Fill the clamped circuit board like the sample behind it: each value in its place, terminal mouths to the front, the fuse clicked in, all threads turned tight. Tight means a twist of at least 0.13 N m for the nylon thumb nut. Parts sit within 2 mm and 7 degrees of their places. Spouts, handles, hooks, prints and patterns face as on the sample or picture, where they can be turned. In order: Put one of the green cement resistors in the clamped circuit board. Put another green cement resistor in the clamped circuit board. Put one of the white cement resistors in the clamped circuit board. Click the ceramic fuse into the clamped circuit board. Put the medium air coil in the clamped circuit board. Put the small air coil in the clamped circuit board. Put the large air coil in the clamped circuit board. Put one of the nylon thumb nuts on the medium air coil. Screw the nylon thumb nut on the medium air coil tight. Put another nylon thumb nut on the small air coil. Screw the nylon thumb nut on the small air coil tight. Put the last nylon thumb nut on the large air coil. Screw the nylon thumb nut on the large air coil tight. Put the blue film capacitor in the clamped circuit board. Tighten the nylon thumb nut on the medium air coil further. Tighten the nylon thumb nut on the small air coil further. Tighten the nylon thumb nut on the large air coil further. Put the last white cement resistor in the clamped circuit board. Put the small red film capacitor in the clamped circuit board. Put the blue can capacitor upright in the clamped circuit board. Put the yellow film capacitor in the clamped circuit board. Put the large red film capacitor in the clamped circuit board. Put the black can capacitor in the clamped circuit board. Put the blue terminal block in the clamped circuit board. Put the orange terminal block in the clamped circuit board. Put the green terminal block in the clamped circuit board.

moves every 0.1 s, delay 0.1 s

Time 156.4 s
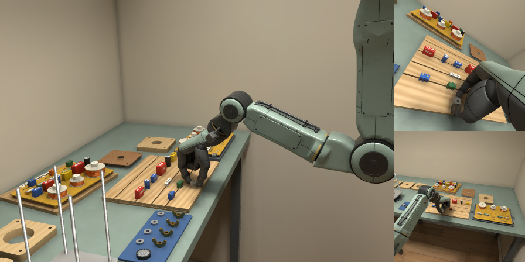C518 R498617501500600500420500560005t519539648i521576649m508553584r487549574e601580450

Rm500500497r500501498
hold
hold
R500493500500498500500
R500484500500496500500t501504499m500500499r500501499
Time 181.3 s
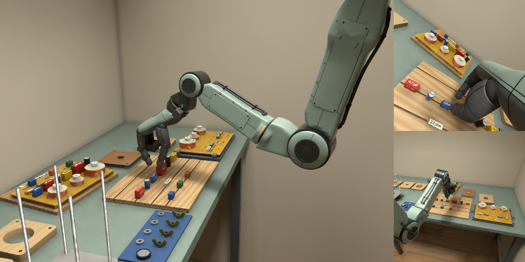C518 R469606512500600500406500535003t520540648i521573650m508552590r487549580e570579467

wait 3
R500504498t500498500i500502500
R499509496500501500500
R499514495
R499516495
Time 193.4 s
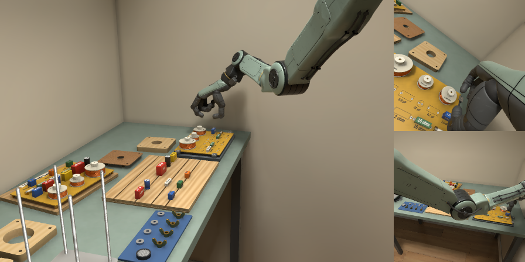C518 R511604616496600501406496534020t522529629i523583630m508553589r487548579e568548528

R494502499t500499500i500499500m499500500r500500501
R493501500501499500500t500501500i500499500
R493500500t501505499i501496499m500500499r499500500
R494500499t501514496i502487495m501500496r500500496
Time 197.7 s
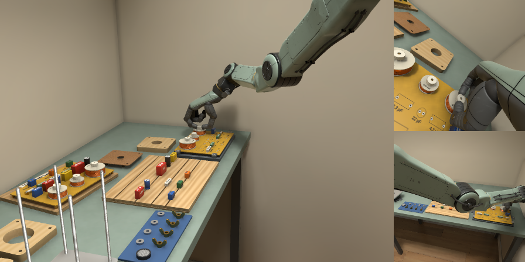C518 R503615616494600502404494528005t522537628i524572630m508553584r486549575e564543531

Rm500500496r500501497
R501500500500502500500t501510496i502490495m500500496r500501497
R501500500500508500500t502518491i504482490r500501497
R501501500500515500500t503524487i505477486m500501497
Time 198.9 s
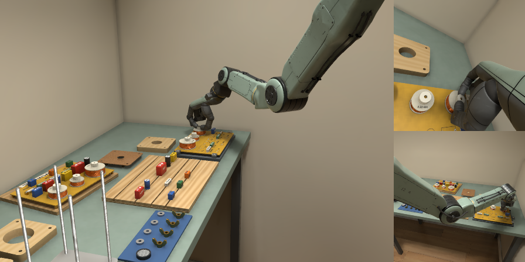C518 R503615616495600505433493574004t521539628i525572630m508554576r486551568e564559515

R502500500499518500500
R502500500500518499500
R501500500500518499500
R501500500499518500500
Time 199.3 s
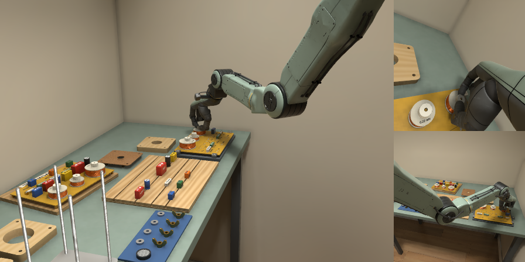C518 R503615616497600506458493591004t520539628i525572630m508554576r486551568e561561510

R502500500499518500500
R502500500499517499500
R502500500499511499500
hold
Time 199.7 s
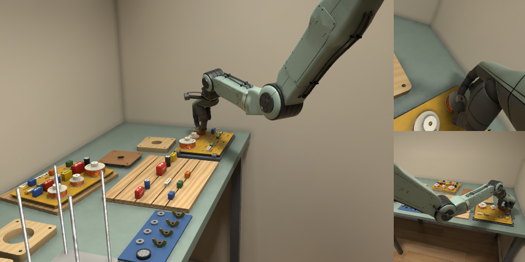C518 R503615616498600507482493598004t519539628i525572631m508554576r486551568e558561509

Rt508524487
hold
R502500500499502500500
R502500499499508500500
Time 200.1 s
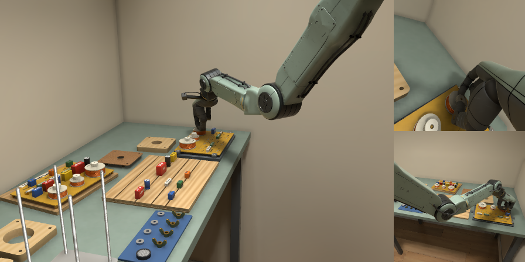C518 R504615616499600507484493598004t520539628i525572631m508554576r486551568e558561508

R502500499499513499500
R501500499499510499500
hold
R502500499499501500500
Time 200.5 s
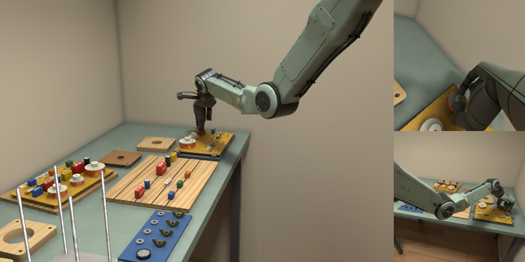C518 R504615616500600507497493600004t520539628i525572631m508554576r486551568e556560509

hold
R502501499499502500500
R502500499499508500500
R502500499499514499500
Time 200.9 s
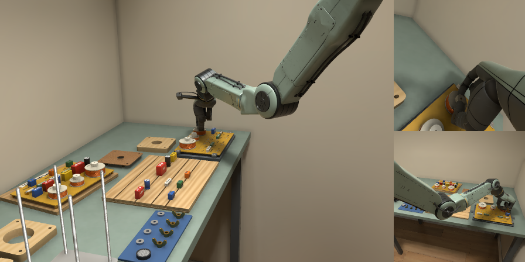C518 R504615616499600507498492600004t520539628i525572631m508554576r486551568e556560508

R501500499499511499500
hold
Rt508525487
hold
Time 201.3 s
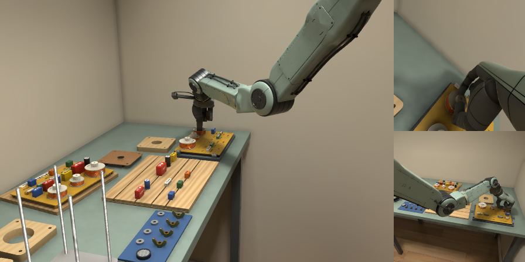C518 R504615616501600508511492599004t520539628i525572631m508554576r486551568e553558509

R502500499498502500500
R502500499498508500500
R501500498499514500500
R501500498499511500500
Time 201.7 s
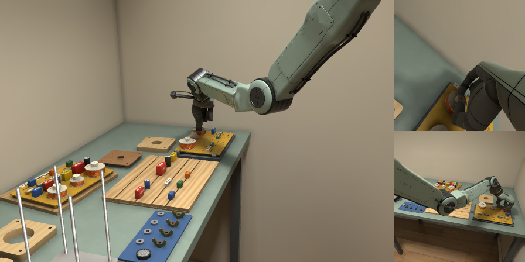C518 R504615615501600507519493598004t520539628i525572631m508554576r486551568e552557510

hold
hold
Rt507519491i503481489
Rt503507498i501493497
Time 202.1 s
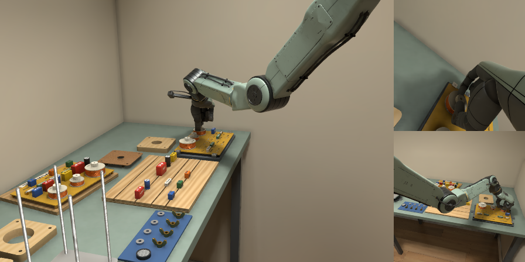C518 R504615615501600507525493597004t520539628i524572631m508554576r486551568e550556511

Rt500499500i501500500
Ri501501500
R501501499
Rt500499499i500501499
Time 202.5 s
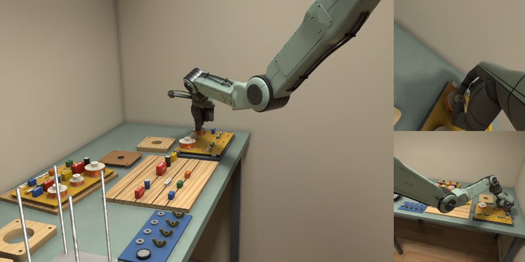C518 R504615615501600506525493597007t520537628i525574631m508554576r486551568e550556511

Rt500497500i500503499
Rt500492502i499508499m500499504r500499503
Rt501493501i498508500m500498508r500498507
Rt502496500i498504500m500498509r500497508
Rm500500507r500498507
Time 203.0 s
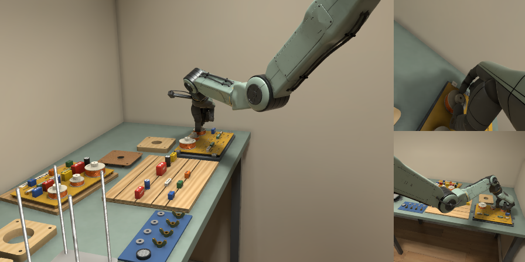C518 R504615615501600506525494597016t520531629i524581630m508553580r486550571e550556511

Rt502501500m500501505r500499505
Rt501501500m500501504
Rr500500502
hold
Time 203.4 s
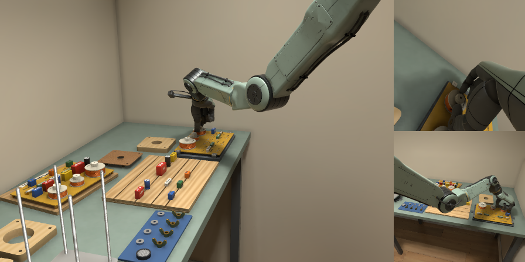C518 R504615615501600506525494597017t522531629i523581630m508553589r486548579e550556511

R500500500500499500500
R500499500500492500500
R500497500500485500500
R501496500500482500500
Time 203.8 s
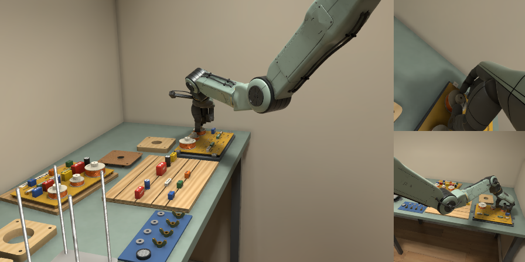C518 R504615615501600506517494598016t523531628i523581630m508553589r486548580e551557510

R501495500500482500500
R501494500500482500500
R500493500500482500500
R500493499500483501500
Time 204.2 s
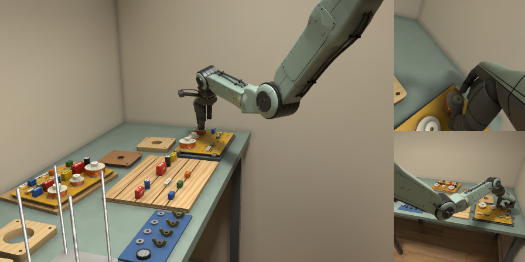C518 R504612615500600506485494599016t523531628i523581630m508553589r486548580e557561508

R499492496500483501500
R498495493500482500500
R496498491500482500500
R495500489499482501500
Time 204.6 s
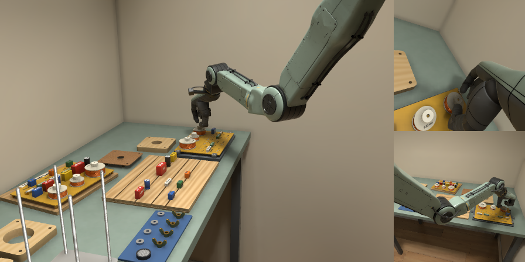C518 R503610613498600506462494592016t523531628i523581630m508553589r486548580e560562508

R495499488499482501500
R495500487500482500500
R495501486500482500500
R495500486499482500500
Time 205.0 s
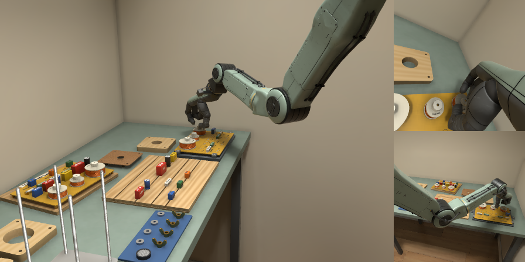C518 R501610607497600505438494578016t523531628i523581630m508553589r486548580e563564507

R495500487499482500500
R495500487499482501500
R495500488499483501500
R496501489500483500500
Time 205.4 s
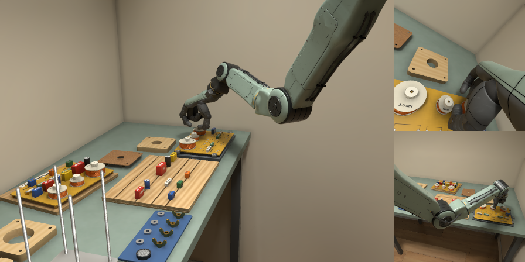C518 R498610601495600504417494556016t523531628i523581630m508553589r486548580e565564508

R497503491500482500500
R498506494499482500500
R499507498499482500500
R500508500500482500500
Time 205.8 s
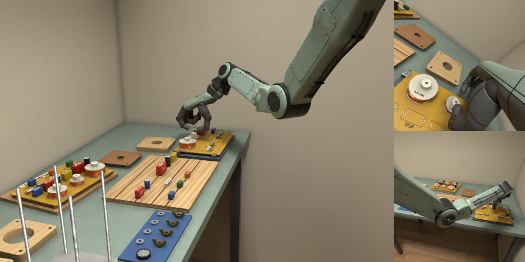C518 R497612598494600502406494534016t523531628i523581630m508553589r486548580e565562511

R500508500500482500500
R500506500499482500500
R500504500499483500500
R500504500500483500500
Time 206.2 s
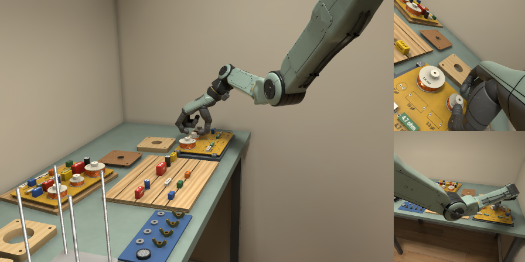C518 R497615598494600500400494503016t523531628i523581630m508553589r486548580e563552522

R500503500500483500500
R500501500500490500500
R500500500500497500500
hold
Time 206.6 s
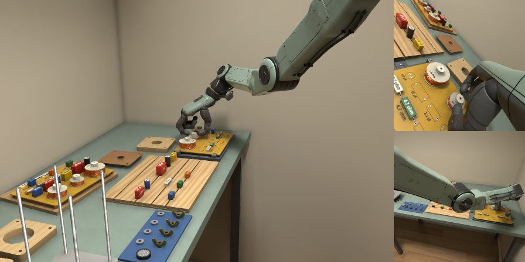C518 R497616598494600499401494487016t523531628i523581630m508553589r486548580e561546528

hold
Rt500503500i501497500
Rt500505500i501495500
hold
